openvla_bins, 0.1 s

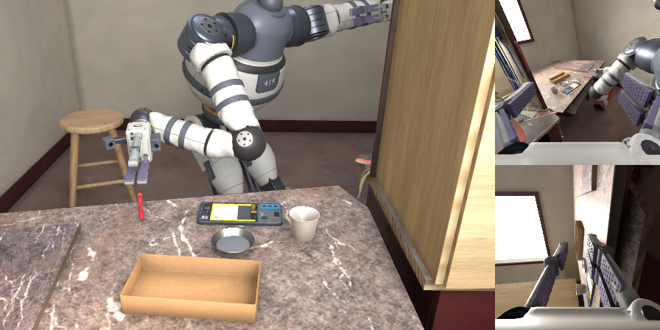R -233 9 943, 12 51 -85, -1 86 51, 30. L 311 -369 1129, -75 33 -57, -65 -18 74, 120. Camera 461, 1 -91 -42

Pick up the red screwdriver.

127 133 136 134 122 127 64 128 128 128 128 128 128 255
